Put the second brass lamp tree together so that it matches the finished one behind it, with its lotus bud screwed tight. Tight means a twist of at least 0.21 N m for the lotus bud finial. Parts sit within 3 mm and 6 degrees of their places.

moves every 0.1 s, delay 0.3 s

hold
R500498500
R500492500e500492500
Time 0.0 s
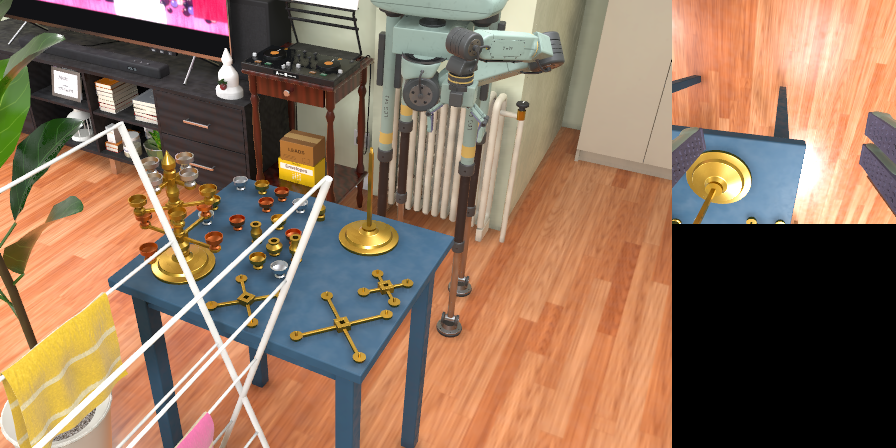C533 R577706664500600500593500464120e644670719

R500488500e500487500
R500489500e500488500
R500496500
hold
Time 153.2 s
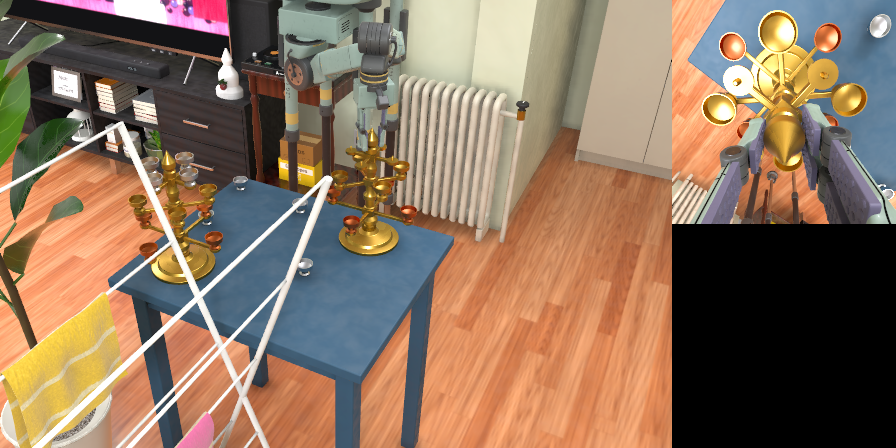C533 R521689624500600500400500499030e531665706

R500500501500557500500
R500500500500557500500
R500500500500557500500
R500500501500557500500
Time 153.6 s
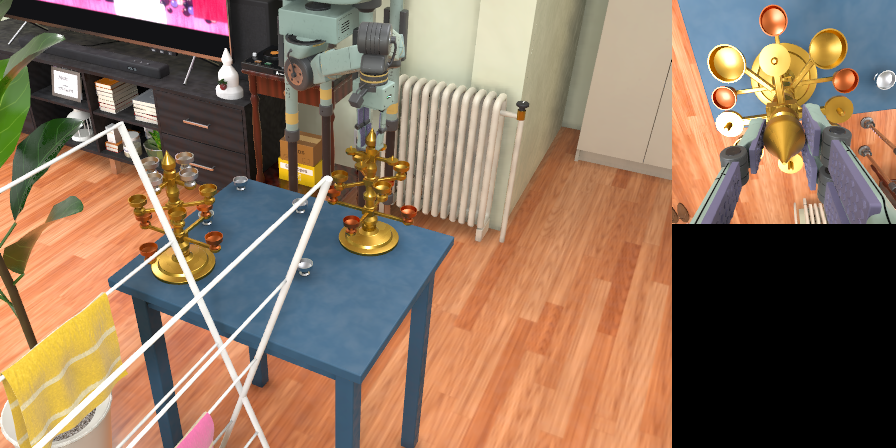C533 R521689624500600500434500575030e531666706

R500500501500557500500
R500500501500557500500
R500500501500557500500
R500500500500557500500
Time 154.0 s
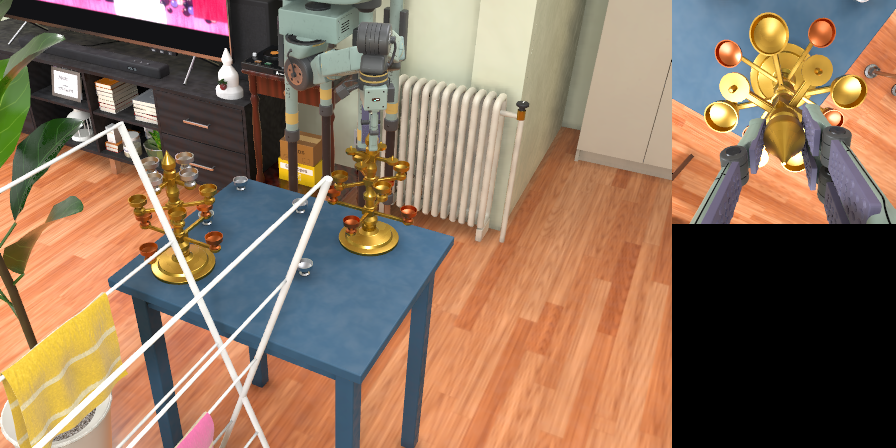C533 R521689624500600500511500599030e531667705

R500500500500557500500
R500500500500557500500
R500500500500554500500
R500500500500534500500
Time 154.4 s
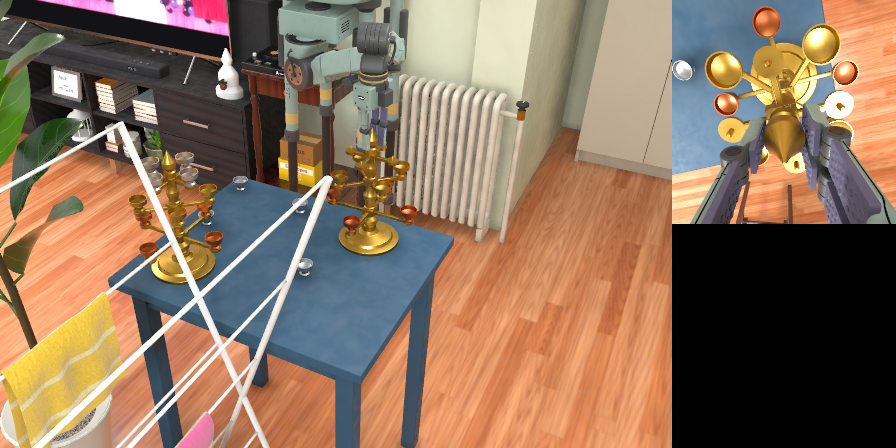C533 R521689624500600500582500558030e532668705

R500500500500512500500
hold
hold
R500500500500500500511
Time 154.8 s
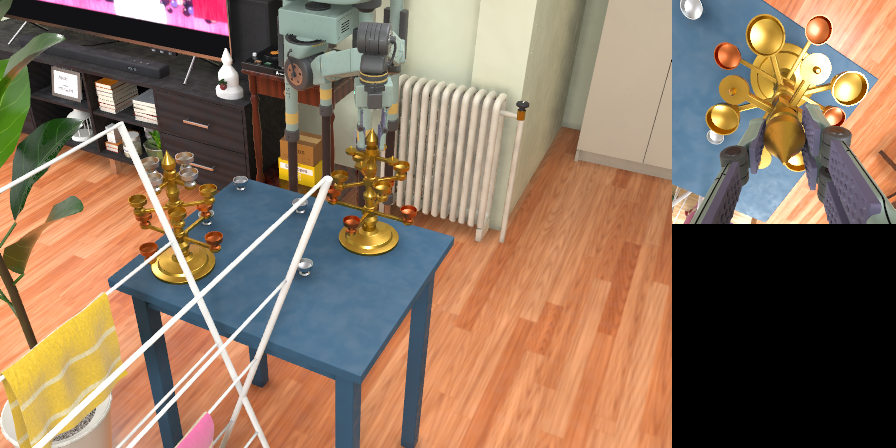C533 R521689624500600500600500501030e532668705

hold
hold
hold
R500500500500496500500
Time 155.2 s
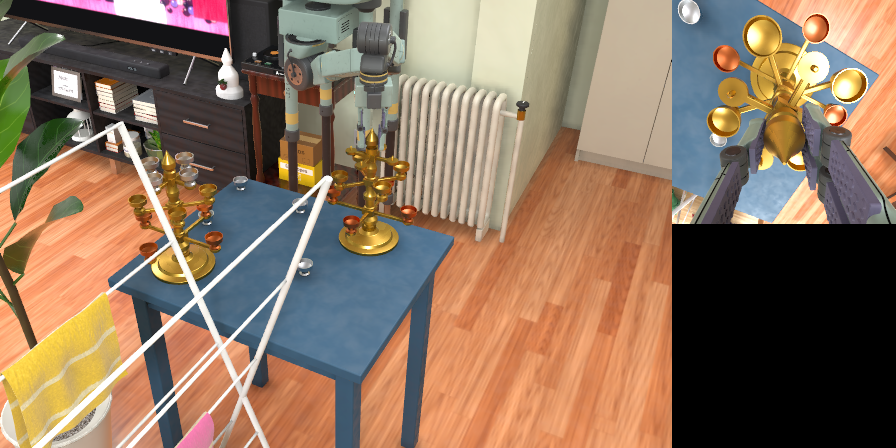C533 R521689624500600500600500500034e532668705

R500500500500477500500
R500500500500456500500
R500500500500445500500
R500500500500442500500
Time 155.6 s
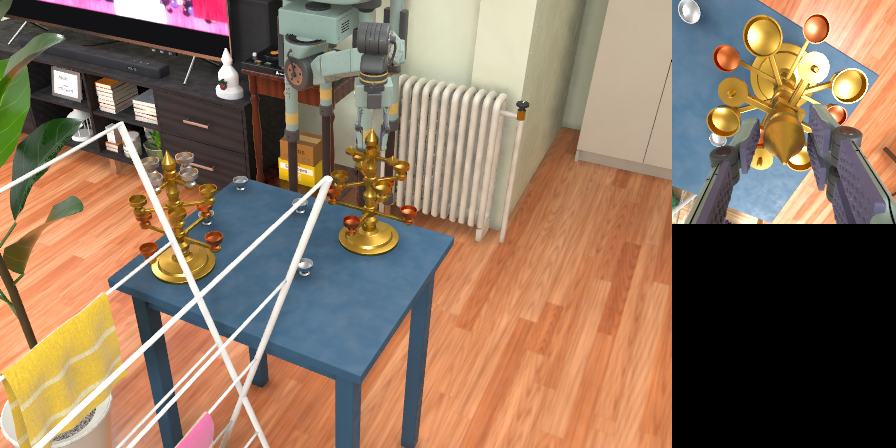C533 R520689624500600500600500506041e532668705

R500500500500443500500
R500500501500443500500
R500500501500442500500
R500500500500442500500
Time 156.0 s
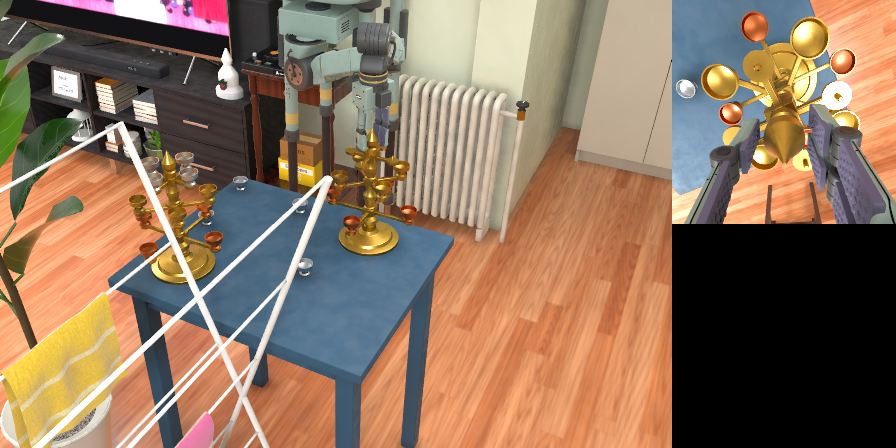C533 R520689624500600500566500575041e531667705

R500500500500442500500
R500500500500443500500
R501500500500443500500
R500499500500443500500e499493503
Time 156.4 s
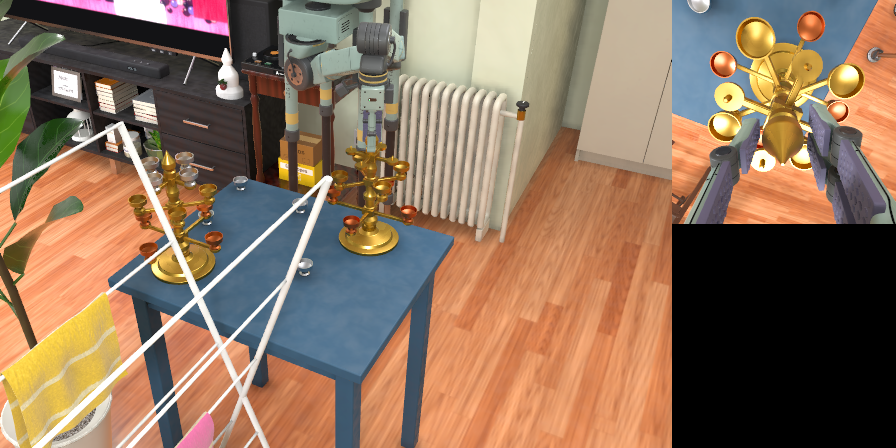C533 R520689625500600500486500599041e531666706

R500500500500442500500
R500500500500443500500
R500500500500442500500
R500499500500442500500
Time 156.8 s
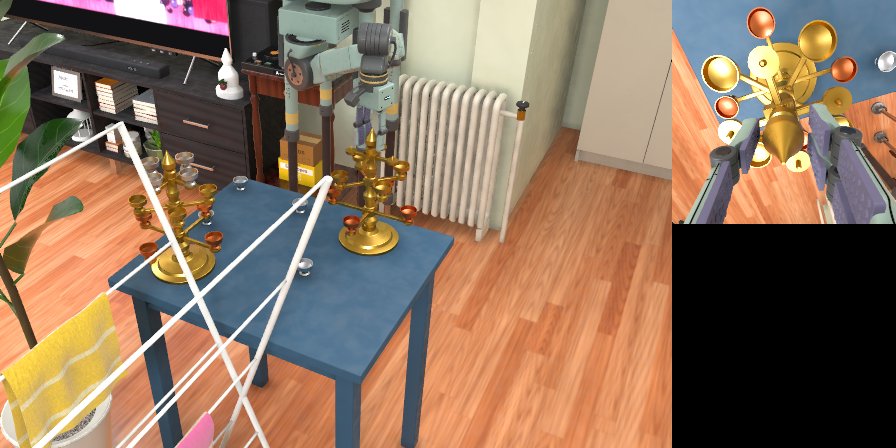C533 R520689625500600501417500556041e531664706

R500500500500442500500
R500500500500443500500
R500500500500443500500
R500500500500442500500
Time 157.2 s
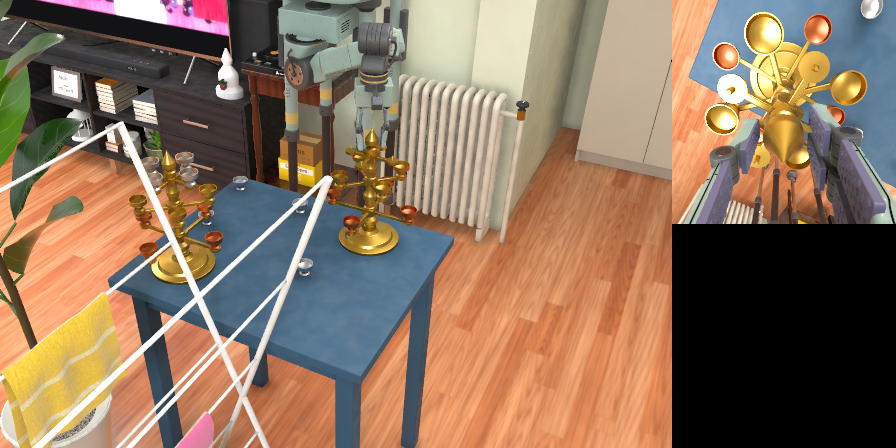C533 R521689625499600501403500475041e531662707

R500500500500442500500e500501500
R500500500500443500500
R500501500500442500500
R500500500500442500500e501499501
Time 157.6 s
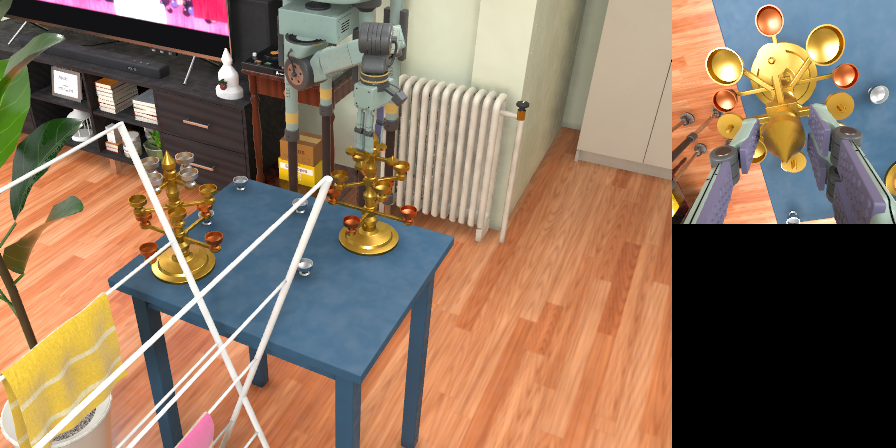C533 R521689625499600500454500411041e530660708

R500500500500442500500e502504498
R500500500500443500500
R500500500500443500500
R500499500500447500460e499499500
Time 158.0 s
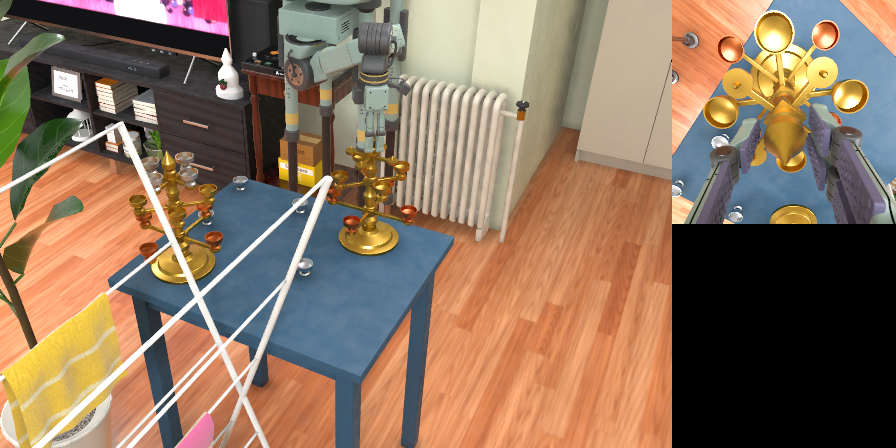C533 R521689625500600499537500407041e531661708

R500500500500466500500
hold
hold
hold
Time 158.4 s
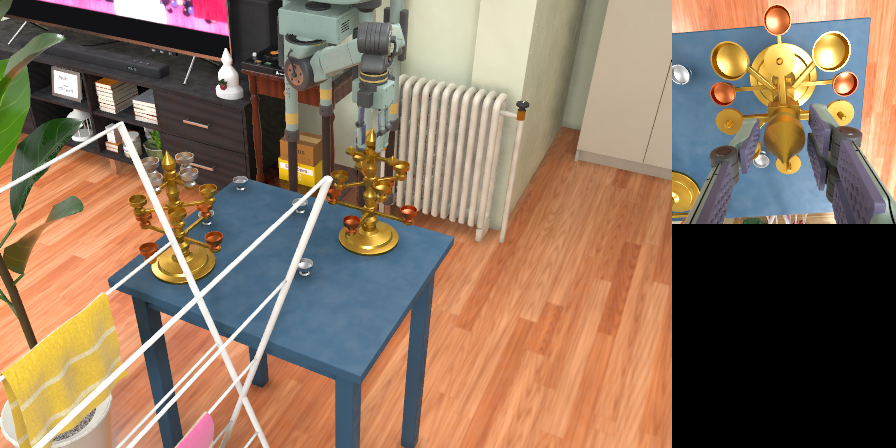C533 R520689625500600499592500460037e531660709

hold
R500500500500504500500
R500500500500523500500
R500500500500544500500
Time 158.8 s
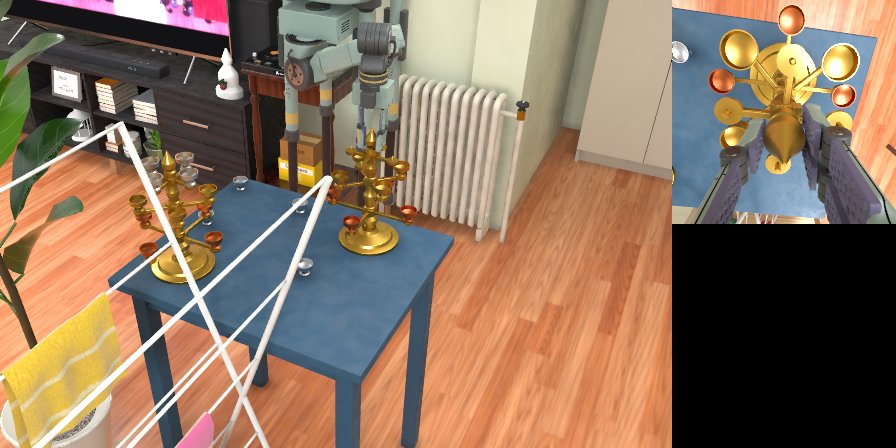C533 R521689624500600499593500464030e531660709

R500500500500556500500
R500500500500558500500
R500500500500558500500
R500500500500558500500
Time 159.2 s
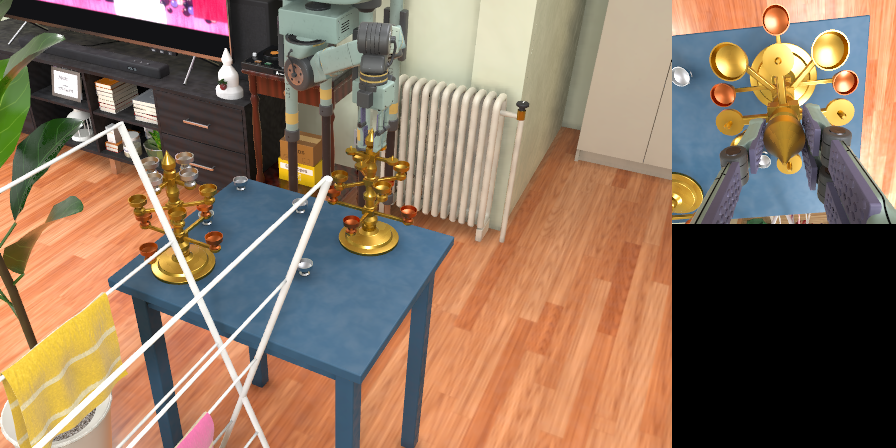C533 R521689624500600499570500429030e531662708

R500500500500558500500
R500500500501557500500
R500500500501557500500
R500500500500557500500
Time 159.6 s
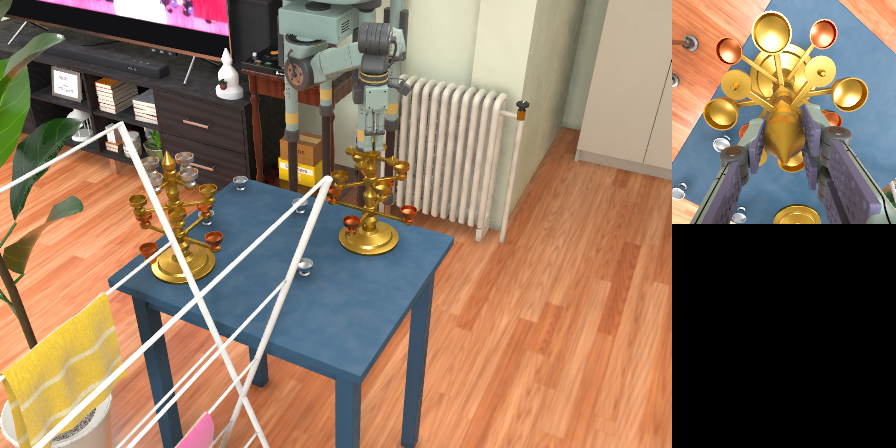C533 R521689624500600500493500400030e531664707

R500500500500558500500
R500500500500558500500
R500500500500557500500
R500500501500558500500
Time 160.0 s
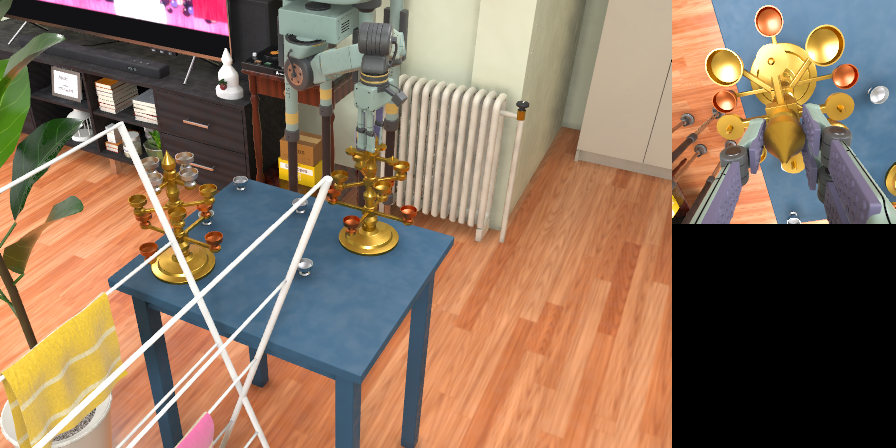C533 R521689624499600500421500439030e531665706

R500500501500558500500
R500500501500559500500
R500500501500557499500
R500500501500558499500
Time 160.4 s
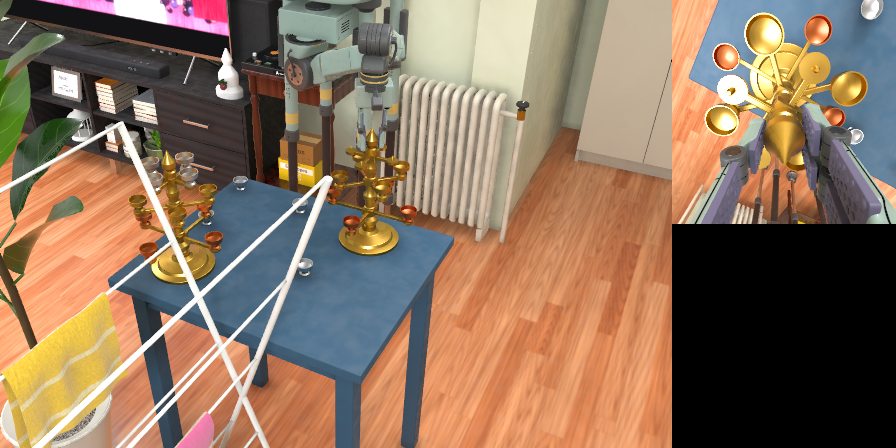C533 R521689624500600500402500518030e531666705

R500500501500557500500
R500500501500558500500
R500500501500556500500
R500500501500556500500
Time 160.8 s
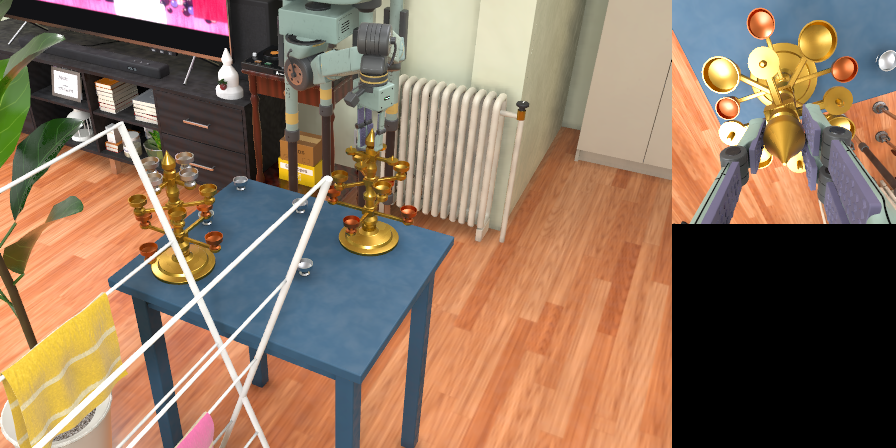C533 R521689624500600500448500586030e531667705

R500500501500558500500
R500500501500555500500
R500500500500534500500
R500500501500514500500
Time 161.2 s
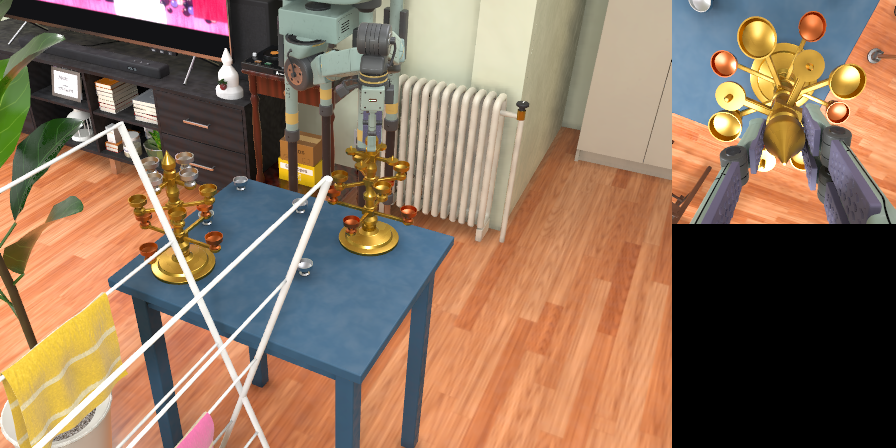C533 R521689624500600500529500596030e532668705

hold
hold
R500500501500525500500
R500500500500546500500e501498502
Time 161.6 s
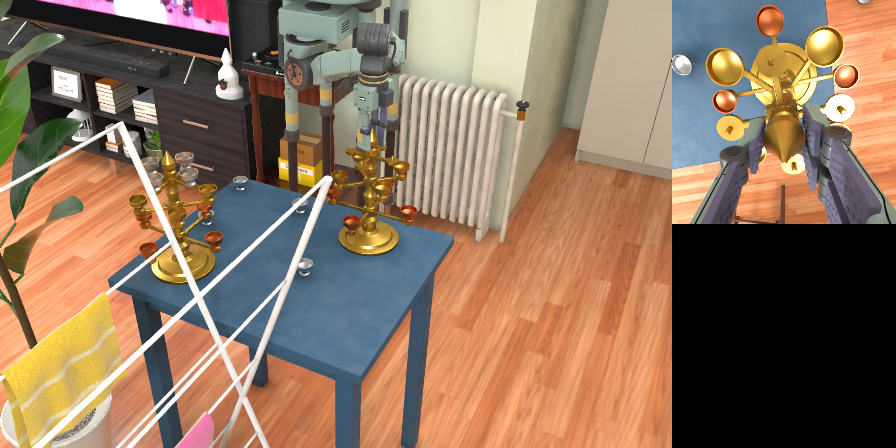C533 R521689624500600500564500577030e532668705

R500500500500536500500
R500500500500515500500
hold
hold
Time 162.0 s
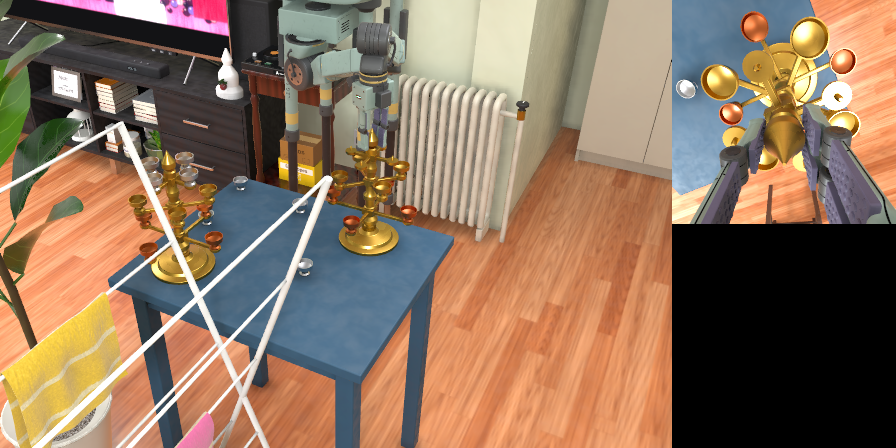C533 R521689624500600499589500546030e532668705

R500500501500500500514
hold
R500500500
hold
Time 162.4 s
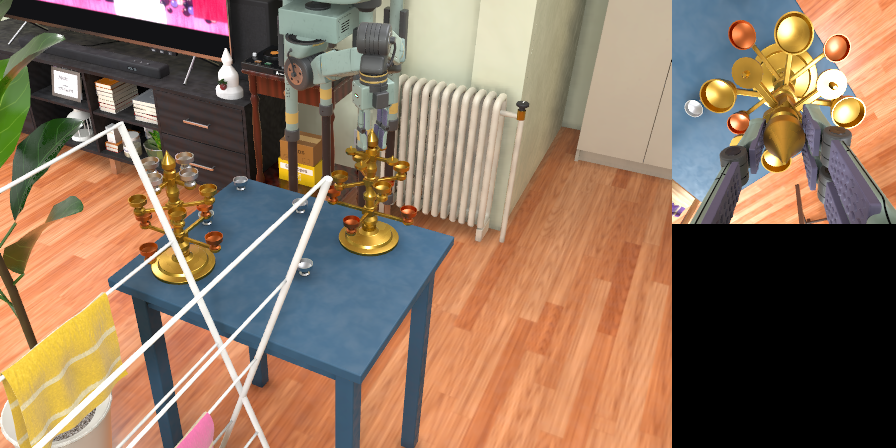C533 R521689624500600499591500541030e532668705

R500498500
R500487500e492488500
R499475500e484477501
R493466501e476469500
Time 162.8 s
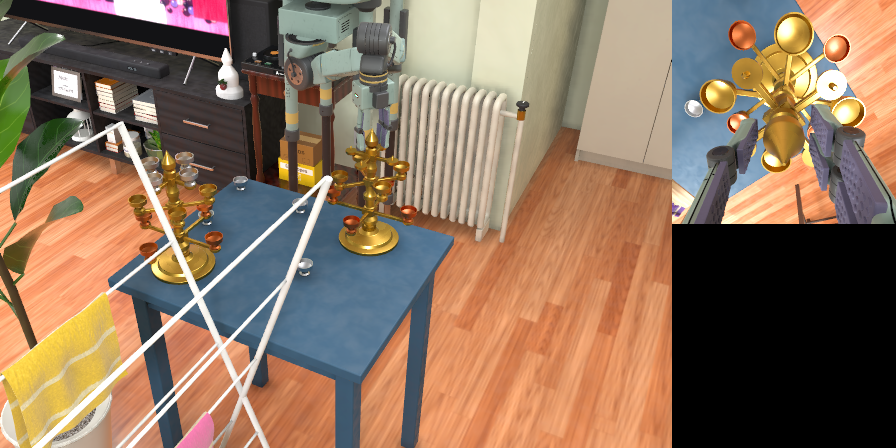C533 R520689624500600499591500541044e532668705

R484464502e472468501
R465475504e479476503
R449494507500500500513e493489503
R447517513e513507504
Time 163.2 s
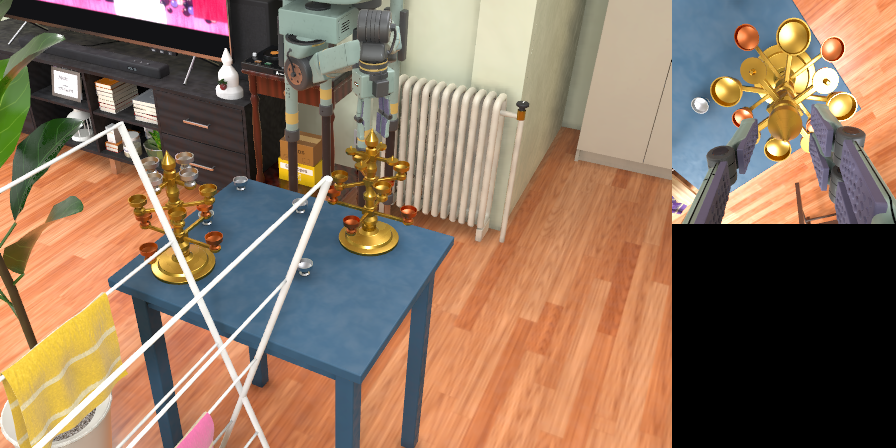C533 R519679625500600500591500541044e523656705

R457533518e525516506
R469545521
R476551523
R480555524
